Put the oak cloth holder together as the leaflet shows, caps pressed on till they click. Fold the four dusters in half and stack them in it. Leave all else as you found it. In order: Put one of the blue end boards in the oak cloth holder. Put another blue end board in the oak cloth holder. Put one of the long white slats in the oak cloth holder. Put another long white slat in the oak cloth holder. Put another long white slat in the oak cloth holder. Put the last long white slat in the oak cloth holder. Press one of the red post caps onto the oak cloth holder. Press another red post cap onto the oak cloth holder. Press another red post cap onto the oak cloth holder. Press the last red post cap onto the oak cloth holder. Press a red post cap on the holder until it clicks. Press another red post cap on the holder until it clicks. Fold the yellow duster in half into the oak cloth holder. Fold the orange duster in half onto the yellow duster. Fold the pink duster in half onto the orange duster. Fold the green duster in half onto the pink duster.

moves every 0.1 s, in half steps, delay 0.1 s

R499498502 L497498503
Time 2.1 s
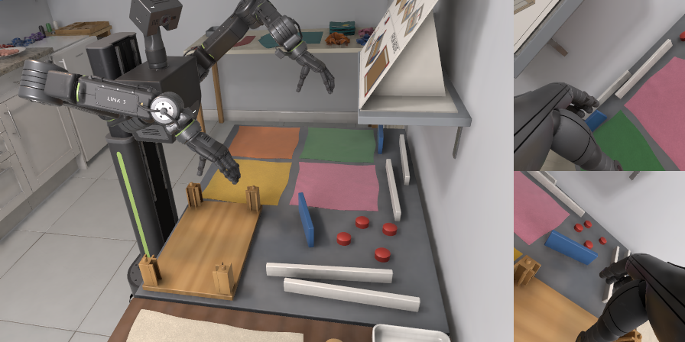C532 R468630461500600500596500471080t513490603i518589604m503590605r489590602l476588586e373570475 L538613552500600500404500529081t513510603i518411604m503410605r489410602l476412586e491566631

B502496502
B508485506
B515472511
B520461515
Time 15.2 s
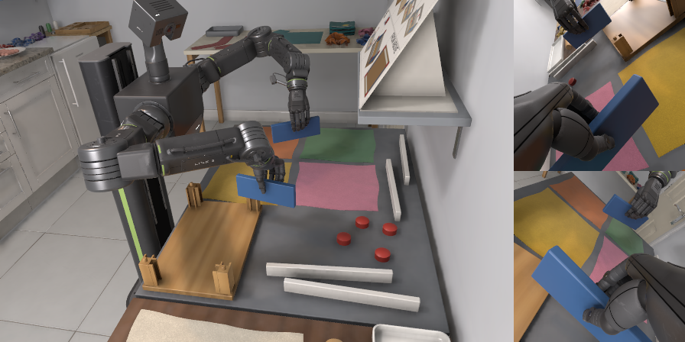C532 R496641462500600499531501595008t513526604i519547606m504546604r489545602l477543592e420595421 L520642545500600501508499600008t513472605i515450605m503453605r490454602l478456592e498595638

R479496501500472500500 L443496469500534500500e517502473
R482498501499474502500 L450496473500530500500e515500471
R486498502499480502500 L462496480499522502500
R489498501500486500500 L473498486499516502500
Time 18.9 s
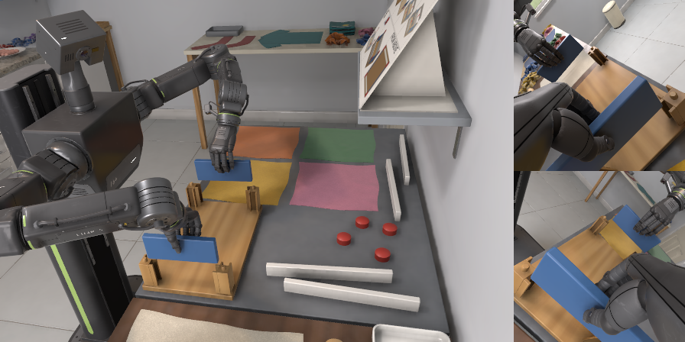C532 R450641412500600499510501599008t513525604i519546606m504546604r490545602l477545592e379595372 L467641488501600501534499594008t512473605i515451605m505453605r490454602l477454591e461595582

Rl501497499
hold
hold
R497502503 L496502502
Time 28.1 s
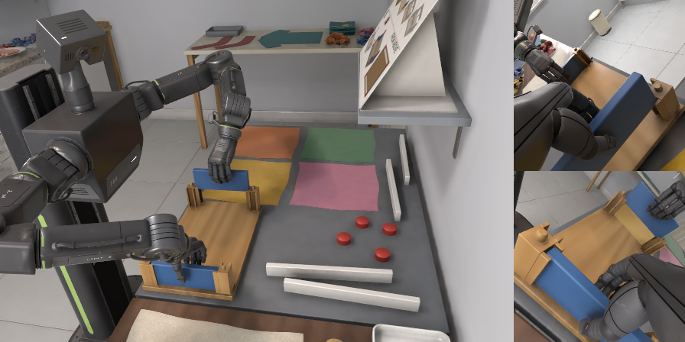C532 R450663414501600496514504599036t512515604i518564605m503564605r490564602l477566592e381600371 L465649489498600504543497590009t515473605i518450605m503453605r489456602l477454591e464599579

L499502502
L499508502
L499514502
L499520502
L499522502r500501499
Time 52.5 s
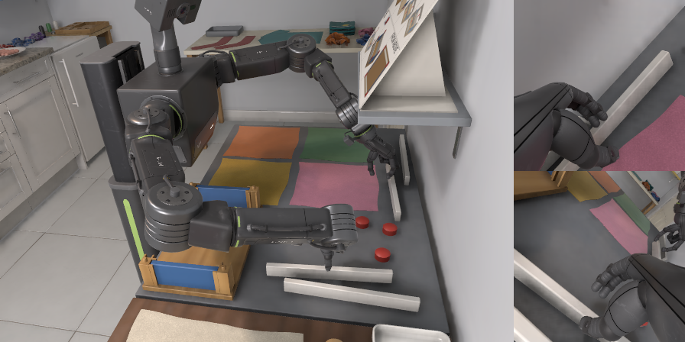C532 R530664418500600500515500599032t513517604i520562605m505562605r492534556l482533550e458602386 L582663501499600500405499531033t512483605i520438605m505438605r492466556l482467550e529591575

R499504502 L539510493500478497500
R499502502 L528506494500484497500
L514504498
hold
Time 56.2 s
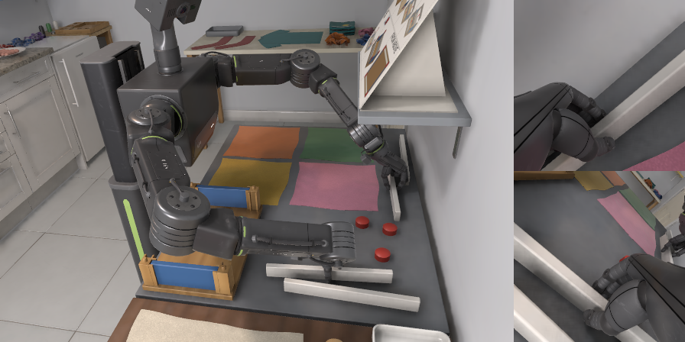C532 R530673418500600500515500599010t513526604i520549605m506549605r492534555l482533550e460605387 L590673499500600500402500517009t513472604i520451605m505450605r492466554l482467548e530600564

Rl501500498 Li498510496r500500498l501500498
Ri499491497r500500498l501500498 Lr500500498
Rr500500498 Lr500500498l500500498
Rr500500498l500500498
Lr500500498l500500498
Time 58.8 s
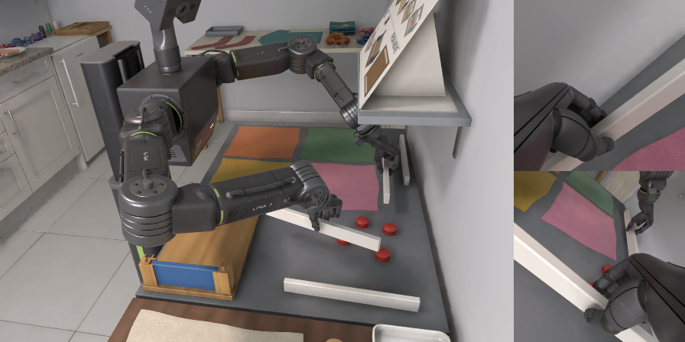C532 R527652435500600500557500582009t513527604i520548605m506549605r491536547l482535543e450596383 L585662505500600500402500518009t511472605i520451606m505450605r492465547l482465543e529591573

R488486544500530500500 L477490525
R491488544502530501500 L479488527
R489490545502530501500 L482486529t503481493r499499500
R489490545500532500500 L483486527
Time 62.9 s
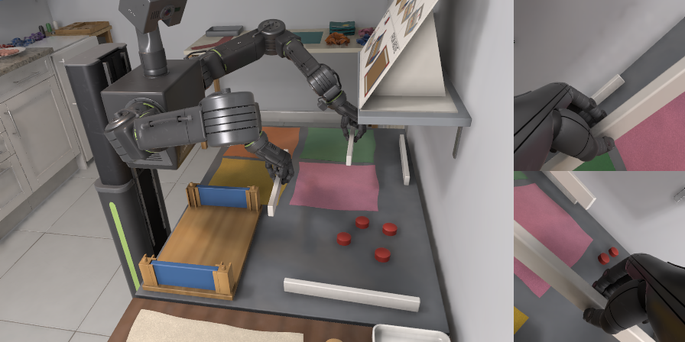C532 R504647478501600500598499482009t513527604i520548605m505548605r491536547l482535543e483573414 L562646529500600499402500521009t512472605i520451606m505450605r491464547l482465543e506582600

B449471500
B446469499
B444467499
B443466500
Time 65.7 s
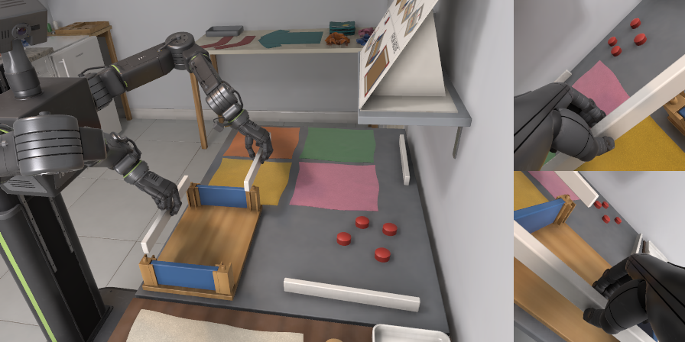C532 R435651455502600500598498481009t513527604i520548605m505548605r491536547l482535543e412570394 L492646506500600500402500521009t512472605i519451606m505450605r491464547l482465543e434582576

R500508500t500517494m500493497e502488517
R500504500e500486516
hold
hold
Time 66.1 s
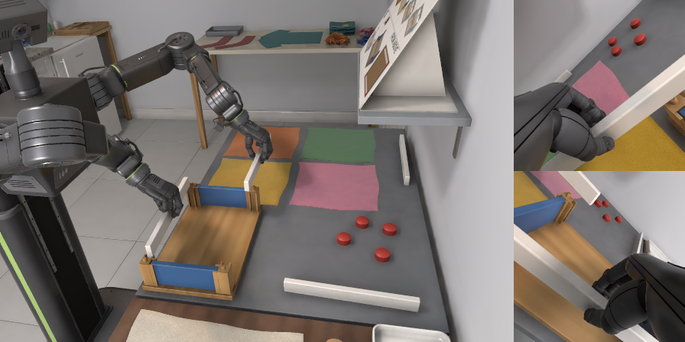C532 R435652456502600499598498481009t512527604i520548605m506549605r491536547l482535543e412568397 L492646506500600499402500521009t512472605i519451606m505450605r491464547l482465543e434582576

hold
R498500499500500503500e499492504
R498500499501502506500e497484507
R500498500501502511500t502517494i498491497
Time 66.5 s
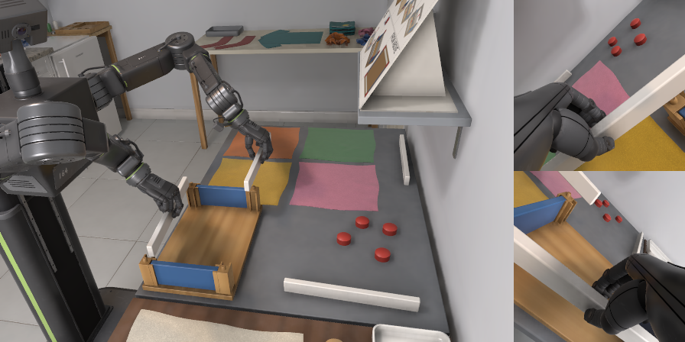C532 R436652456502600499598498481009t512527604i520548605m506549605r491536547l482535543e412567398 L492646506500600499402500521009t512472605i519451606m505450605r491464547l482465543e434582576

R501496498502502514500
R501496498502502517500
R500498497503504518500
R501498498503504518500
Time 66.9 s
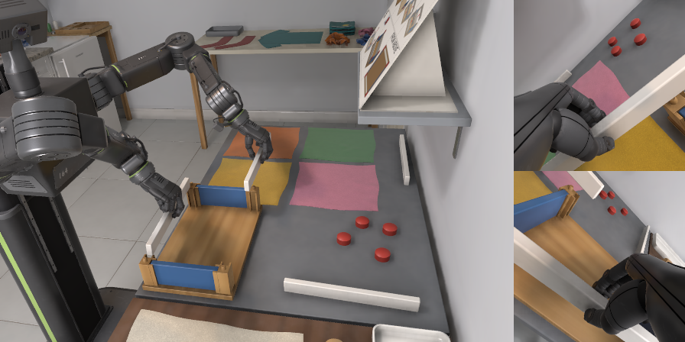C532 R436652455492600500597508479009t512527604i520548605m506549605r491536547l482535543e411565397 L492646506500600499402500521009t512472605i519451606m505450605r491464547l482465543e434582576

R500498500503502518500
R500498500502502517500
R500498500502502517500t503517494m499492496
R501498498502504517500
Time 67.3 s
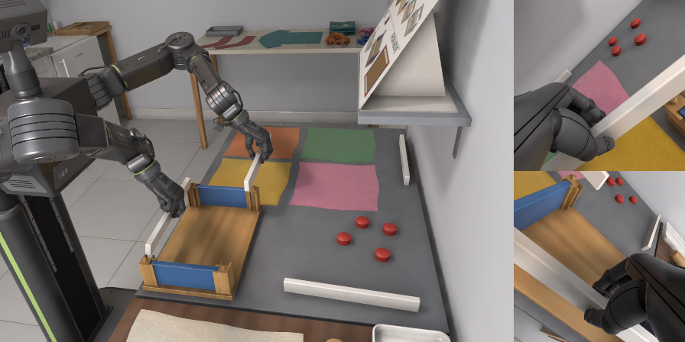C532 R436652456481598502596519478009t512527604i520548605m506549605r491536547l482535543e410565396 L492646506500600499402500521009t512472605i519451606m505450605r491464547l482465543e434582576

R501498498503502518500
R500498500502502517500e500500497
R500498500502502514500
R498498499501502511500
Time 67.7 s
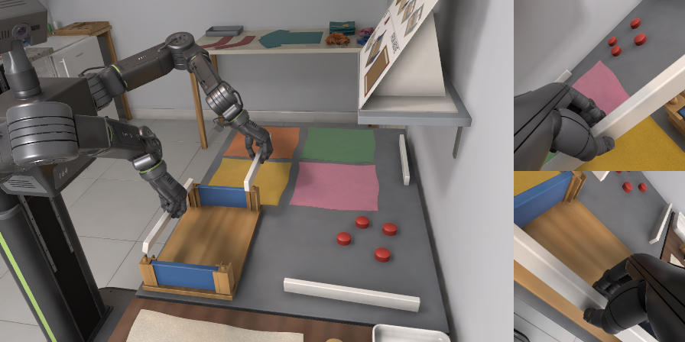C532 R436652456470595504593530476009t513527604i520548606m506549605r491536547l482535543e410565395 L492646506500600500402500521009t512472605i519451606m505450605r491464547l482465543e434582576

hold
hold
hold
R498500499
R498500499502500501500
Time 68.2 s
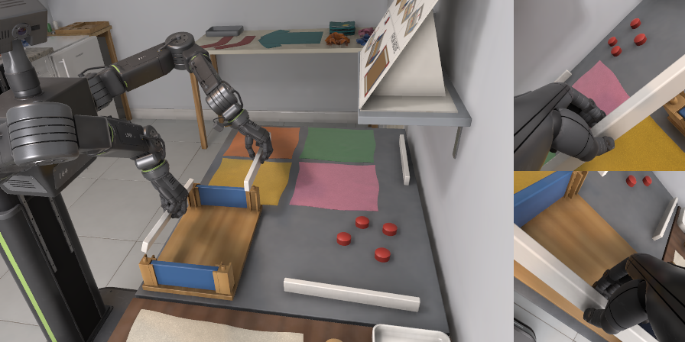C532 R436652455467594505591533476009t513527604i520548606m506549605r491536547l482535543e410566395 L492646506500600499402500521009t512472605i519451606m505450605r491464547l482465543e434582576

R498502499
R498502499503500500500 Lt502482493m500506498
R498502499
R500502497503500500500
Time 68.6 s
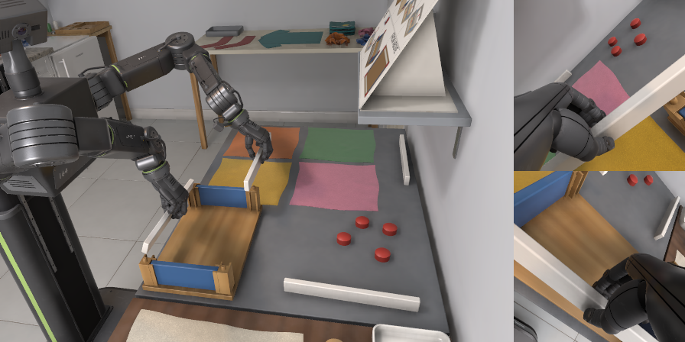C532 R436652455466594506591534476009t513527604i520548606m506549605r491536547l482535543e410566394 L492646506500600499402500521009t512472604i519451606m505450605r491464547l482465543e434582576

R500502497503500500500
R500502497504500498500
R497502497504500498500
R497502497
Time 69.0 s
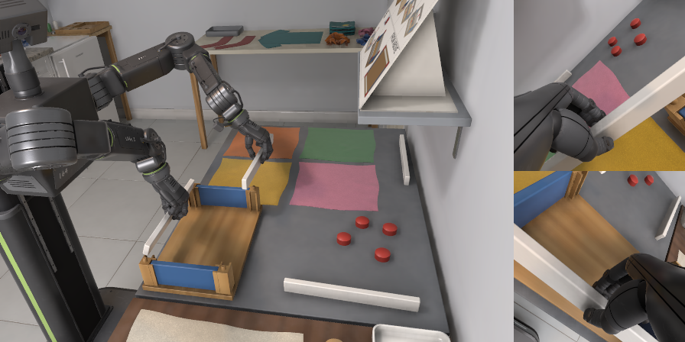C532 R436653455467594508591534477009t513527604i520548606m506549605r491536547l482535543e410567393 L492646506500600499402500521009t512472604i519451606m506450606r491464547l482465543e434582576

R498502499502498501500 Lm499508496
R501502498
R501502498
R501502498501498498500
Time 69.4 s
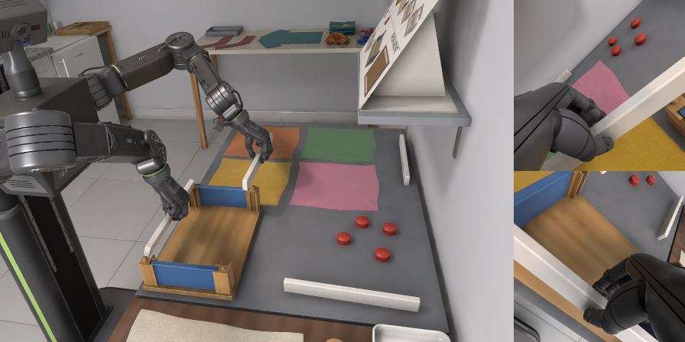C532 R436654455466594508591535478009t513527604i520548606m506549605r491536547l482535543e410568393 L492646506500600499402500521009t512472604i519451606m505450605r491464547l482465543e434582576

hold
R500500500500498500500
R500498500500498500500
hold
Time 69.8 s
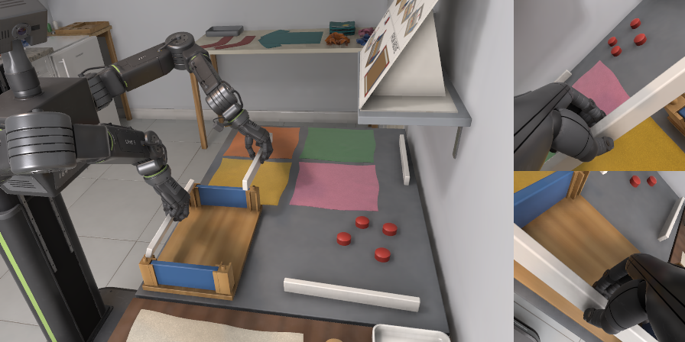C532 R437654455466594508591535479009t513527604i520548606m506549605r491536547l482535543e410568392 L492646506500600499402500521009t512472604i519451606m505450605r491464547l482465543e434582576

hold
R498500499
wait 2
R498500499500500497500
R497500497498498493500
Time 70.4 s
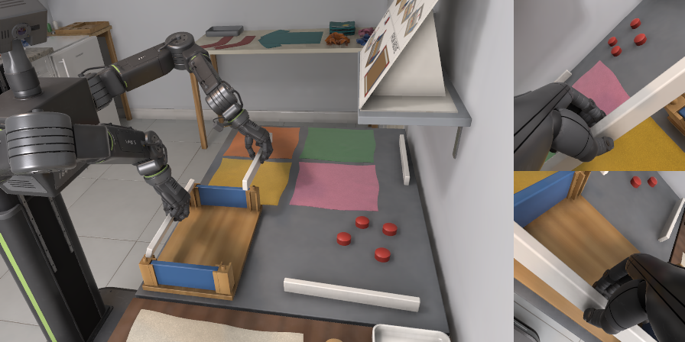C532 R437654455467594508592534480009t513527604i520548606m506548605r491536547l482535543e410568392 L492646506500600499402500521009t512472604i519451606m505450605r491464547l482465543e434582576

R496500499496498492500
R494500501496498489500 Lt504482494
R494500501496500489500
R494500501497500488500
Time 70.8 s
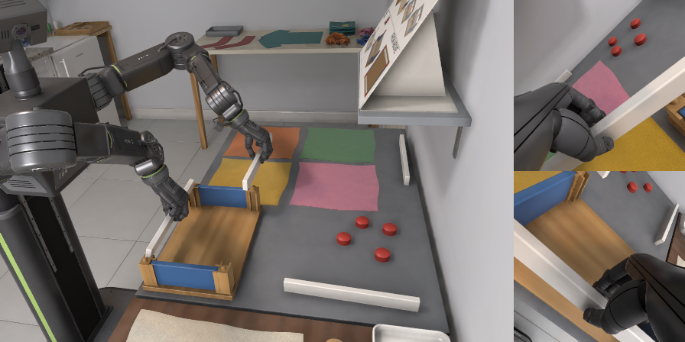C532 R437654455472596506594529480009t513527604i520548606m506548605r491536547l482535543e410568393 L492646506500600499402500521009t512472604i519451606m505450605r491464547l482465543e434582576

R494500501497500488500e502494510
R494502501497500488500
R494502501496500489500
R494502501496500489500
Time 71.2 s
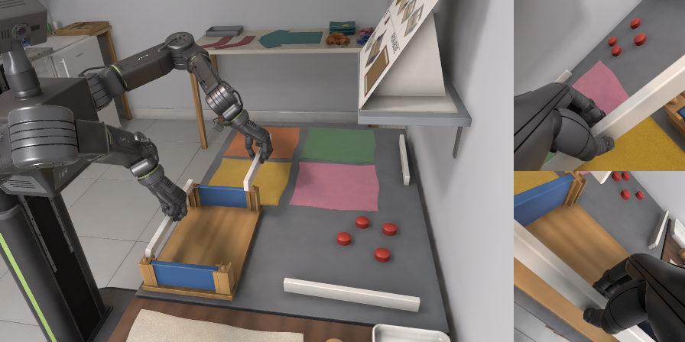C532 R436654455478597504595522479009t513527604i520548606m506548605r491536547l482535543e411567394 L492646506500600499402500521009t512472605i519451606m505450605r491464547l482465543e434582576

R496500499499500489500
R494500498499500489500
R494500498499500489500
R494502501497500488500
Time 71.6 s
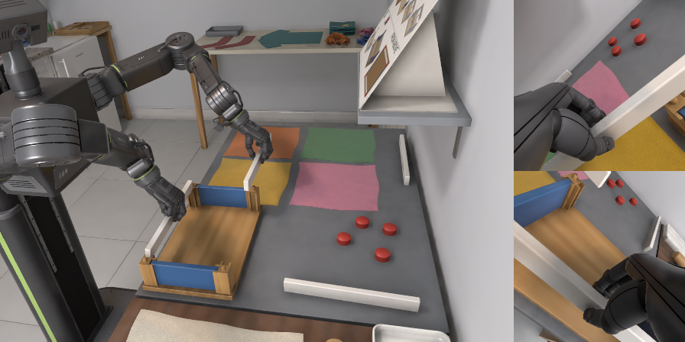C532 R436655455486599503597515479009t513527604i520548606m506548605r491536547l482535543e411567395 L492646506500600499402500521009t512472605i519451606m505450605r491464547l482465543e434582576

R494502501497500488500
R494504501497500488500
R493504499496500489500
R493506499496500489500
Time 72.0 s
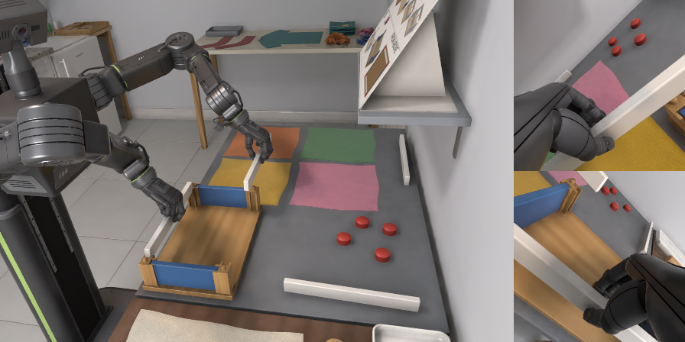C532 R436656455493600501598507479009t513527604i520548606m506548605r491536547l482535543e412567397 L492646506500600499402500521009t512472605i519451606m505450605r491464547l482465543e434582576

R493504499497500488500
R493504499499500489500e507500516
R494504501498500490500e508492519
R496502499499500492500e504488524
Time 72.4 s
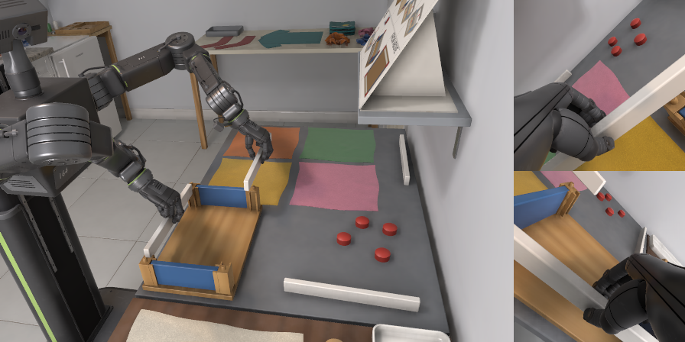C532 R435657455500600499598499479009t513527604i520548606m506549605r491536547l482535543e414568399 L492646506500600499402500521009t512472605i519451606m505450605r491464547l482465543e434582576

R496502499499500494500e502486520
Re500488516
hold
hold
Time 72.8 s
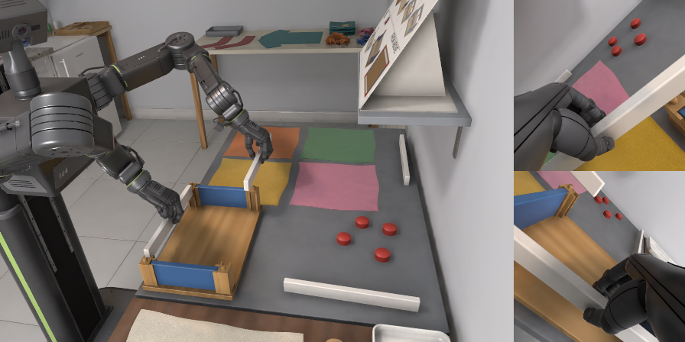C532 R435657455504600499598496479009t513527604i520548606m506549605r491536547l482535543e415566403 L492646506500600499402500521009t512472605i519451606m505450605r491464547l482465543e434582576

hold
R497502497501500498500
R497504497
R497508497504500498500
R497510497504500498500
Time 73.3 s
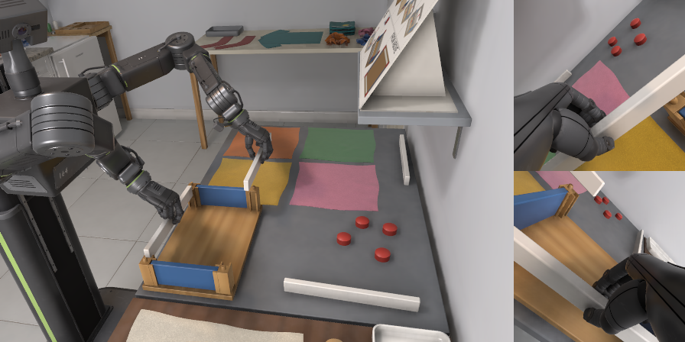C532 R435657455504600499598496479009t513527604i520548606m506549605r491536547l482535543e415566403 L492646506500600499402500521009t512472605i519451606m505450605r491464547l482465543e434582576

R497510497505498497500
R497512497
R497514497504500498500
R497516497
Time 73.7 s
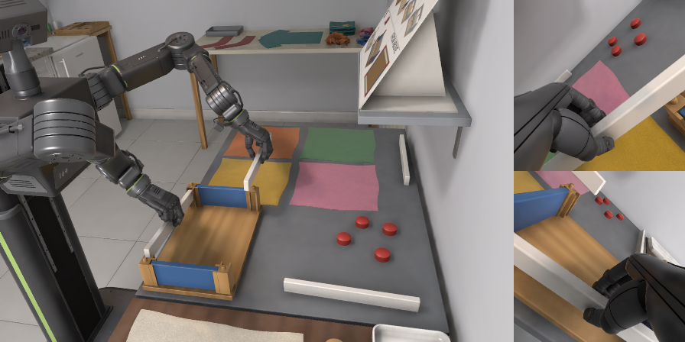C532 R435659455505600501598495480009t513527604i520548606m506549605r491536547l482535543e415568402 L492646506500600499402500521009t512472605i519451606m505450605r491464547l482465543e434582576

R498518499
R498520499
R498518499
R498518499e508514506
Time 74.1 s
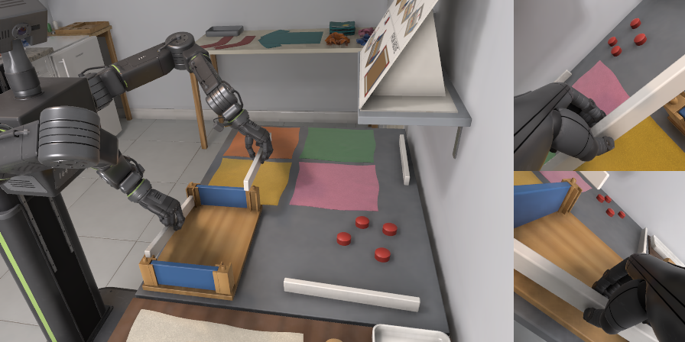C532 R435663455505600503598495479009t513527604i520548606m506548605r491536547l482535543e417572402 L492646506500600499402500521009t512472605i519451606m505450605r491464547l482465543e434582576

R498518499e507512508
R497518497
R497518497
R497514497
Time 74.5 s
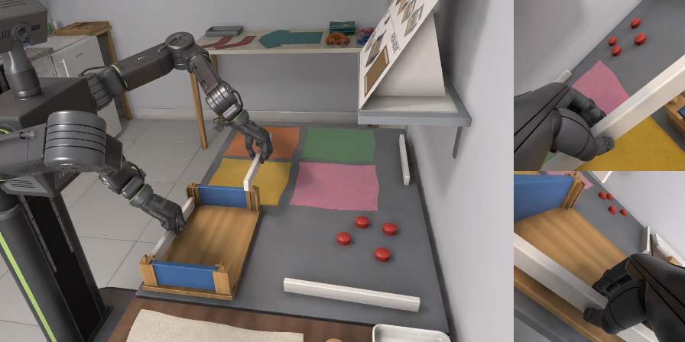C532 R435667455506600503598495479009t513527604i520548606m506548605r491536547l482535543e418574403 L492646506500600499402500521009t512472605i519451606m505450605r491464547l482465543e434582576

R498510499
R498506499
R498504499
hold
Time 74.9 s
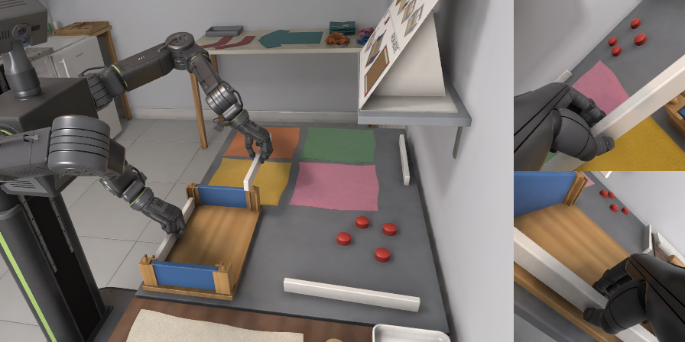C532 R435669455506600503598495479009t513527604i520548606m506549605r491536547l482535543e419576403 L492646506500600499402500521009t512472605i519451606m505450605r491464547l482465543e434582576

hold
hold
Rt501508497i499495498m499496498
Rt500499500i500499500m500499500
Ri500501500m500501500
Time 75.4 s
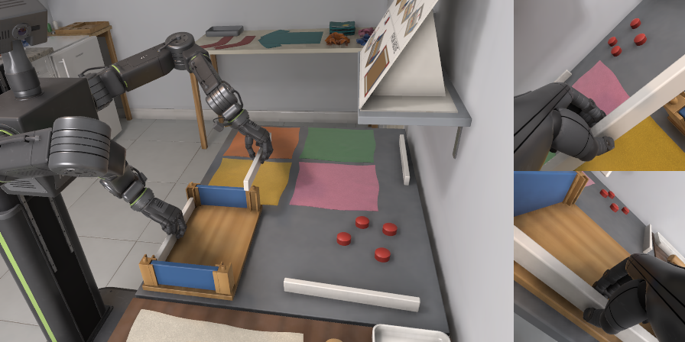C532 R435669455506600503598495479009t513527604i520548606m506549605r491536547l482535543e419577403 L492646506500600499402500521009t512472605i519451606m505450605r491464547l482465543e434582576

Rt500499500i500502500m500502500
Rt500499500i500503500m500503500
Rt500498500i500503500m500503500
Rt500492500i500510500m500509500r500499503l500500501
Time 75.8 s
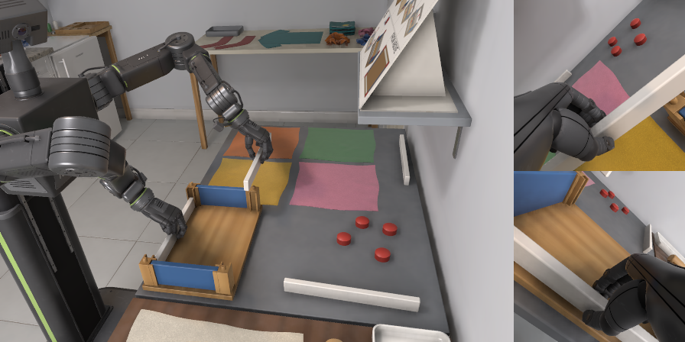C532 R435669455506600503598495479013t513524604i520550606m505550605r491536547l482535543e419577403 L492646506500600499402500521009t512472605i519451606m505450605r491464547l482465543e434582576

Rt500491500i500511500m500510500l500498505
Rt500494500r500498506l500499504 Lt502482493i498512495m500507497
Rt499498500i500504500r500500504l500499502
Rr500500502l501499502
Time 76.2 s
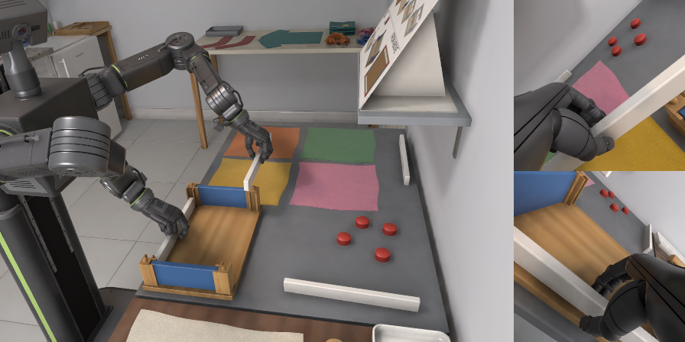C532 R435669455506600503598495479031t513517604i520561606m506560605r491534550l482533546e419577403 L492646506500600499402500521009t512472605i519451606m505450605r491464547l482465543e434582576

Rr500500502l501499502
hold
hold
R498482499499500502500r500500502l500500501
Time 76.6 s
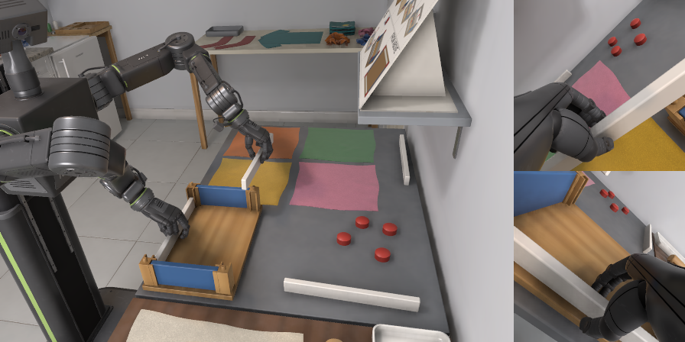C532 R435669455506600503598495479033t512516604i520562606m506562605r491534554l482533549e419577403 L492646506500600499402500521009t511472604i519452606m505450605r491464547l482465543e434582576

R500460497497500503500l500500501
R503434493497500507500e468434485
R505420484495496509500e454420474
R507426469497486507500
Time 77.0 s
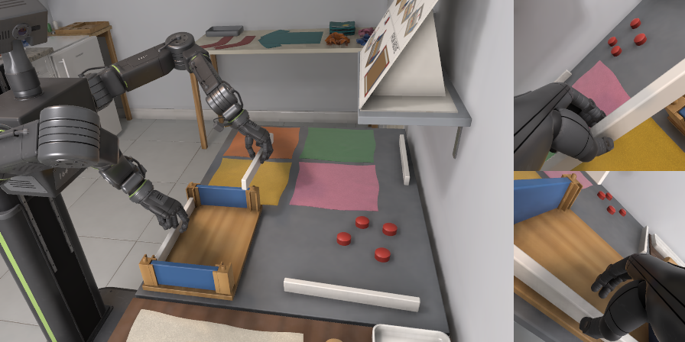C532 R436661454503600501598498479033t512516604i520562606m506562605r491534555l482532550e416571402 L492646506500600499402500521009t511472604i519452606m505450605r491464547l482465543e434582576

R507444457499474504500e436464420
R509464443499466502500e430502392 Lt504482494
R510474433500464500500e420528379
R512480428501464498500e410544379
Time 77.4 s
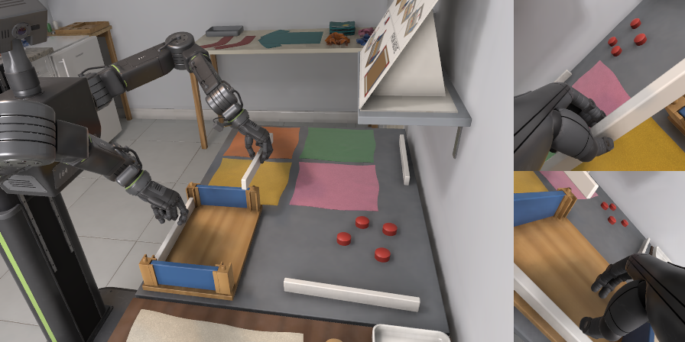C532 R437652446500600500600500495033t512516604i520562606m506562605r491534555l482532550e405563390 L492646506500600499402500521009t511472604i519452606m505450605r491464547l482465543e434582576

R513480426501464498500e402548388
R513482423500464500500e401552405
R514484422498462499500e401554418
R515486424498462499500e410552436
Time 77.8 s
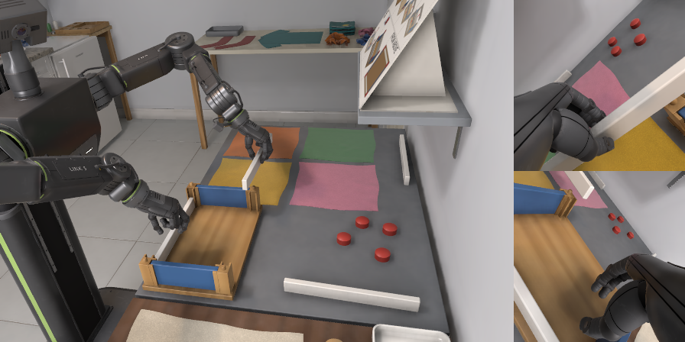C532 R440648433500600500598500518033t512516604i520562606m506562605r491534555l482532550e388571369 L492646506500600499402500521009t512472605i519452606m505450605r491464547l482465543e434582576

R516490429500462500500e424546451
R514492434500464500500e439542467
R515492440500464500500e452532477
R514494442498462499500e463532483
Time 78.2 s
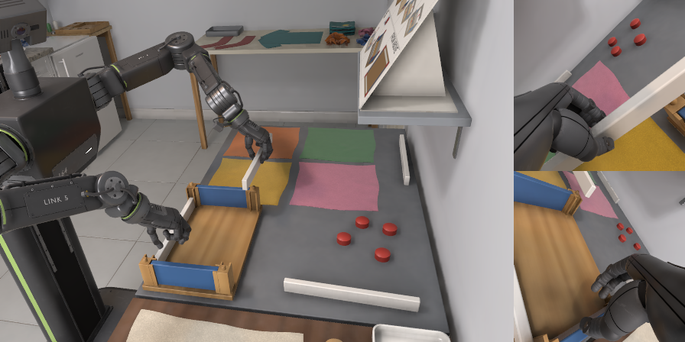C532 R443647420499600500592500540033t512516604i520562606m506562605r491534555l482532550e373579359 L492646505500600500402500521009t512472605i519452606m505450605r491464547l482465543e434582576

R516494441498462499500e474532487
R516496438498462499500e480532489
R516498438498462499500
R516498438501462498500
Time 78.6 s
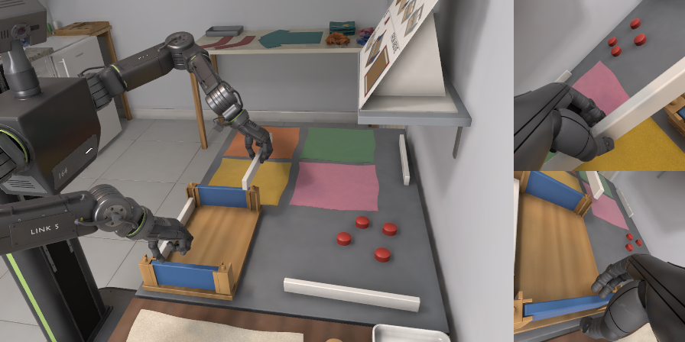C532 R445646410499600500582501558033t512516604i520562606m506562605r491534555l482532550e367585357 L492646506500600500402500521009t512472605i519452606m505450605r491464547l482465543e434582576

R516498438501462498500
R516498438500464500500
R516498438498464499500
R516498438498462499500
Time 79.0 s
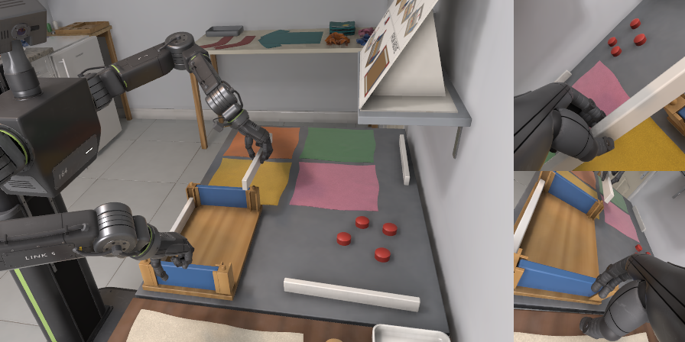C532 R449646397499600500564500577033t512516604i520562606m506562605r491534555l482532550e366589356 L492646505500600500402500521009t512472605i519452606m505450605r491464547l482465543e434582576

R516500438498462499500
R516500438498462499500
R518498440498464499500e546500514
R515498446500466500500
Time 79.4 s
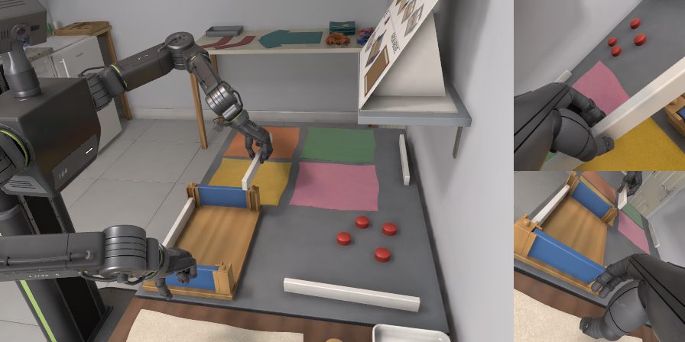C532 R452646386500600500544500590033t512516604i520562606m506562605r491534555l482532550e371590357 L492646505500600500402500521009t512472605i519452606m505450605r491464547l482465543e434582576

R512498453500472500500
R509498466498478499500
R506498477498484499500
hold
